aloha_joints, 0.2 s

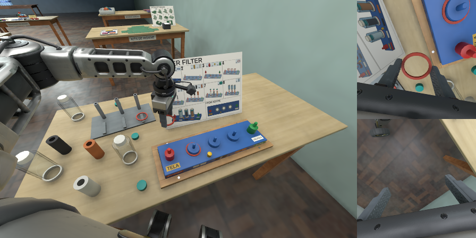R joints 138 90 -119 112 -83 107 -72, 329 -431 228, 1 0 -100, 100 9 1, 110. L joints 93 40 -97 104 -89 85 -27, 436 151 118, 0 1 -100, -100 1 0, 58. Torso joints 350. Base. Head 15 46. Camera 118 21 464, 67 18 -72, 26 -97 0
[1.627, 0.695, -1.698, 1.809, -1.553, 1.480, -0.467, 0.52, 2.408, 1.576, -2.084, 1.956, -1.448, 1.866, -1.257, 1.00, 0.350, 0.000, 0.000, 0.000, 0.259, 0.800]

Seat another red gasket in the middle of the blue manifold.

[1.607, 0.520, -1.688, 1.753, -1.557, 1.468, -0.278, 0.50, 2.409, 1.576, -2.083, 1.954, -1.447, 1.866, -1.258, 1.00, 0.350, 0.000, 0.000, 0.000, 0.258, 0.799]
